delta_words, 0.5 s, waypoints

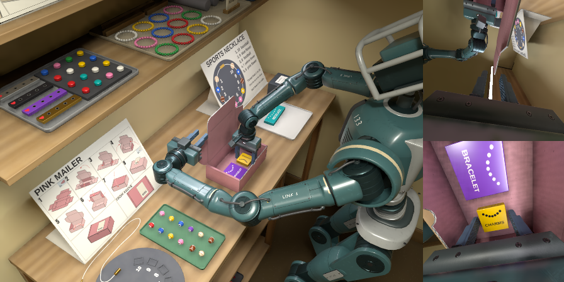R 147 1080 1105, 2 100 -1, -84 2 54, 64. L -34 843 977, 54 -1 84, -84 -1 54, 28. Base. Camera 1098, 0 66 75, 100 0 0

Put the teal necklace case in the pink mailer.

R up 67 away 1 tipaway 0 L right 0
